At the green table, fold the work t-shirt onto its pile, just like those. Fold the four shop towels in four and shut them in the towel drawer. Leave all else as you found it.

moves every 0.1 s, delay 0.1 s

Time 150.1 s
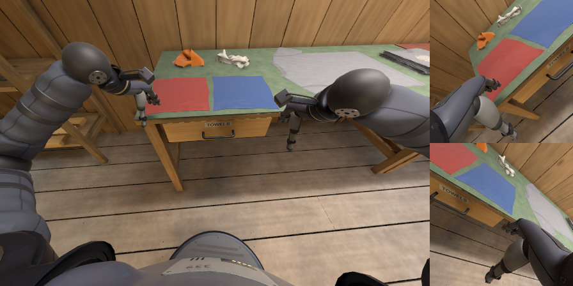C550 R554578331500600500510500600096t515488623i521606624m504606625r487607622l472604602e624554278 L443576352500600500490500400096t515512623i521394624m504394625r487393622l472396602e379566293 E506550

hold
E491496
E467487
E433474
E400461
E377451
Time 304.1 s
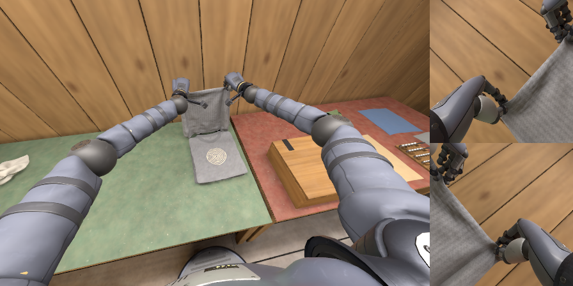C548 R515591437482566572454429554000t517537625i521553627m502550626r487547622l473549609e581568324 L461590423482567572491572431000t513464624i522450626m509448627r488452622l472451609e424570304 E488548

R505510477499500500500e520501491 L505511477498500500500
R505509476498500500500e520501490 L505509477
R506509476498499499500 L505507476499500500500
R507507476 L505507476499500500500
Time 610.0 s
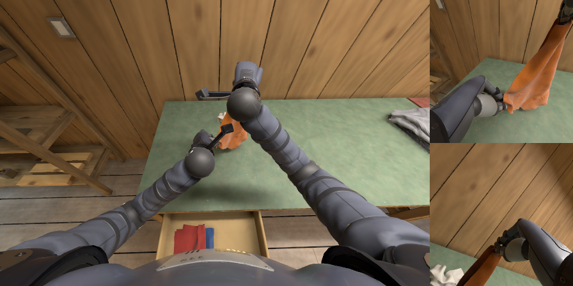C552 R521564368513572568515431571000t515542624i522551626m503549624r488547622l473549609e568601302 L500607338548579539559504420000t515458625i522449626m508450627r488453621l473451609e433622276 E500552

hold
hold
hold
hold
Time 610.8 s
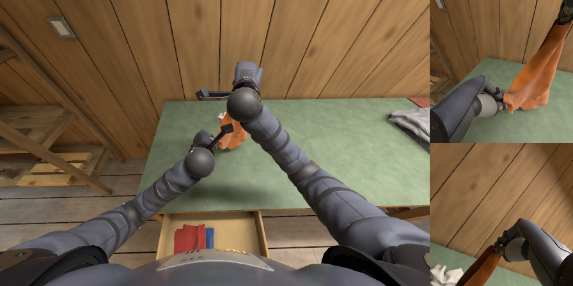C552 R521564368513572568514431571000t515542624i522551626m503549624r488547622l473549609e568601302 L500607338548579539559504420000t515458625i522449626m508450627r488453621l473451609e433622276 E500552

hold
hold
hold
hold
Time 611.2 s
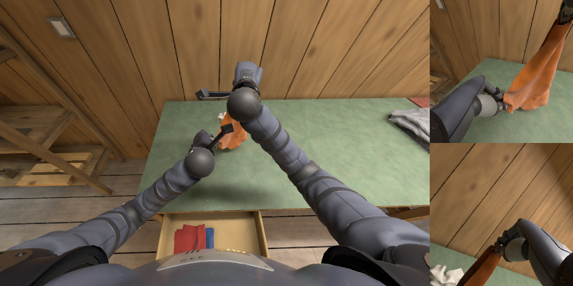C552 R521564368513572568514431571000t515542624i522551626m503549624r488547622l473549609e568601302 L500607338548579539559504420000t515458625i522449626m508450627r488453621l473451609e433622276 E500552

hold
hold
hold
hold
R502503501498497500500 L491495499499503506500
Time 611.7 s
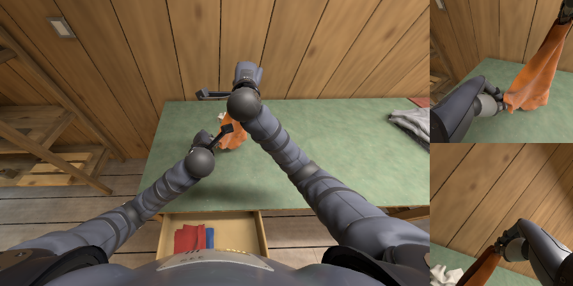C552 R521564368513572568515431571000t515542624i522551626m503549624r488547622l473549609e568601302 L500607338548579539559504420000t515458625i522449626m508450627r488453621l473451609e433622276 E500552

R504507502497494500500 L481489498498506511500e486490516
R506509503497494500500 L477486498498508513500e483487519
R505508503497494500500 L478487498498508513500e484487517
R505508503497494500500 L480487499498509513500e485486515
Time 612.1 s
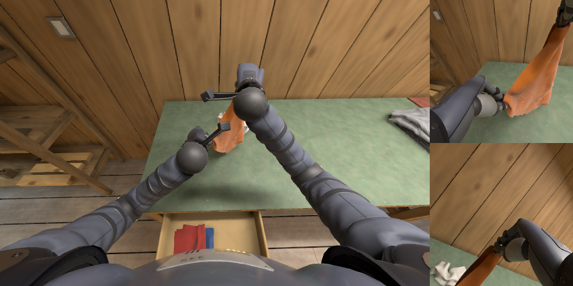C552 R522566369509574566510433574000t515542624i522551626m503549624r488547622l473549609e571601300 L493604337540585535553510415000t515458625i522449626m508450627r488453621l473451609e429619281 E500552

R504507503497494501500 L481486501499509513500e485485515
R504507502496495501500 L482485505500509512500e485484515
R504508502496495500500 L483486509500509512500
R504508503496495500500 L483486513500509511500
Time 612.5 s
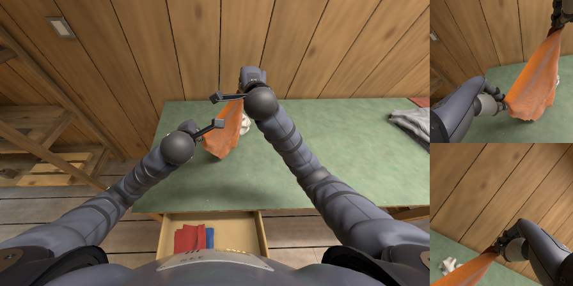C551 R524569370503578563504437578000t515542624i522550626m503549624r488547622l473549609e575602298 L484598337528592529539517409000t515458625i522449626m508449627r488453621l473451609e422613288 E500552

R504508503496496500500 L484486516501509511500
R503507502496496500500 L485486519502509510500
R503507502496496500500 L485486521503509510500
R503506502496496500500 L485486522504510509500
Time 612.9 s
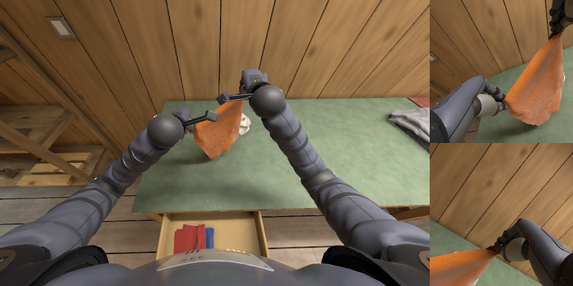C552 R525573371499581558499442581000t515542624i522550626m503549624r488547622l473549609e579603297 L477593344516595527523523405000t515458625i522449626m509449627r488453621l473451609e416605293 E500552

R502506502496497500500 L485485523505511508500
R500505502496497500500 L486485524506511507500
R500504503496498500500 L486485525506511507500
R500504503496498500500 L486486527507511506500e479485499
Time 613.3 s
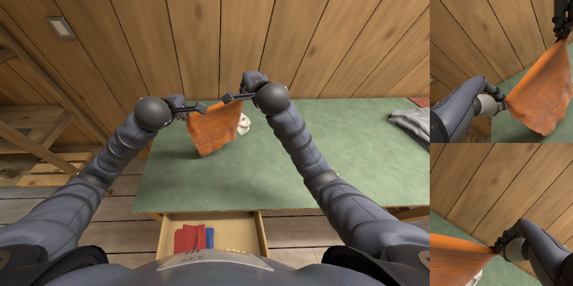C552 R525576372497585553495447585000t514542624i522550626m503549625r488547622l473549609e580603296 L471586354509594532505531405000t514458625i522449626m509449627r488453621l473451609e408599295 E500552

R500504503497498499500 L487486529507511504500
R500503502497498499500 L489487527507510503500
R501502502 L491489524506509502500
R501502501498500500500 L493492518505506501500
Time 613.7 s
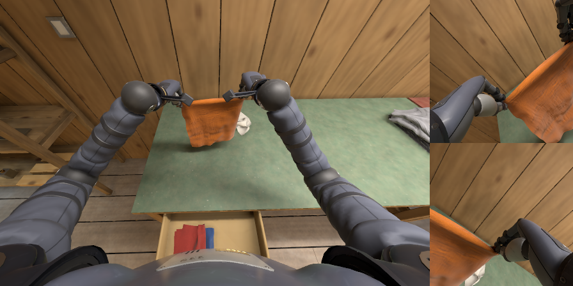C552 R525577373496587548492451587000t515543624i522550626m503549625r488547622l473549609e580602297 L466580366507592539488540409000t514458625i522450626m509449627r488453621l473451609e401593295 E500552

Re503497501 L494495513503504500500
L496497507502502500500
R503500500
hold
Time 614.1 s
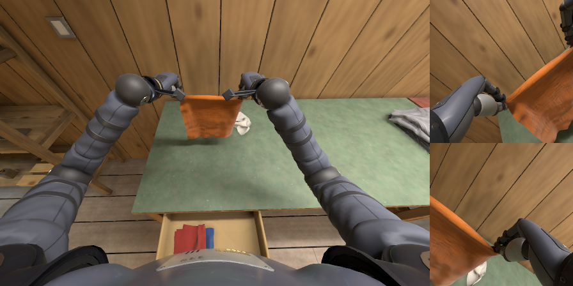C552 R525578373495588547492453588000t515543624i522550626m503549625r488547622l473549609e581601297 L464578372510590543480544412000t514458625i522449626m509449627r488453621l473451609e398591294 E500552

hold
hold
hold
hold
